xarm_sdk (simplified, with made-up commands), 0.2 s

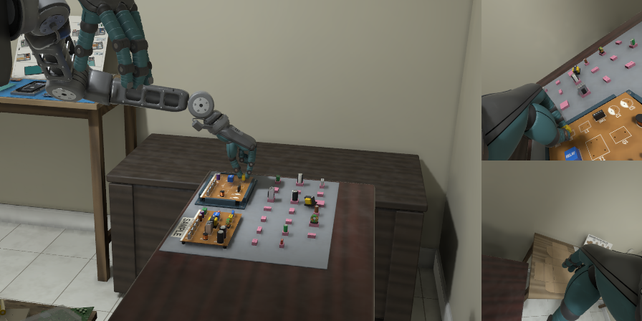R 632 -71 506, 0 0 -100, 100 0 0, 96, tips 15 -12 123, 21 106 124, 4 106 125, -13 107 122. L 237 720 38, 8 4 -100, -85 -51 -9, 0, tips 15 -39 125, 16 -57 126, 7 -45 63, -10 -43 56. Base. Camera 1262 -611 682, -58 74 -34, 78 62 2
right.set_servo_cartesian([632.4, -71.2, 506.5, -180.0, 0.0, 90.0])
right.set_gripper_position(850)
right.move_thumb(15.0, -12.0, 123.1)
right.move_index(21.1, 105.6, 124.2)
right.move_middle(4.0, 106.3, 125.3)
right.move_ring(-12.5, 106.7, 121.6)
left.set_servo_cartesian([237.3, 720.0, 38.1, -174.8, -0.6, -59.2])
left.set_gripper_position(0)
left.move_thumb(15.1, -38.7, 124.7)
left.move_index(16.3, -56.7, 126.2)
left.move_middle(6.6, -44.9, 62.5)
left.move_ring(-9.9, -42.5, 56.1)
base.move(0.0, 0.0, 0.0)

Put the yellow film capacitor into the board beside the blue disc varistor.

right.set_servo_cartesian([632.4, -71.1, 506.3, -180.0, 0.0, 90.0])
right.move_thumb(14.9, -12.0, 123.1)
left.set_servo_cartesian([238.3, 719.2, 38.1, -174.9, -0.6, -59.2])
left.move_thumb(15.9, -49.4, 121.8)
left.move_index(17.9, -45.9, 122.7)
left.move_middle(6.5, -44.3, 63.1)
left.move_ring(-9.9, -42.1, 56.4)
base.move(0.1, -0.1, 0.0)
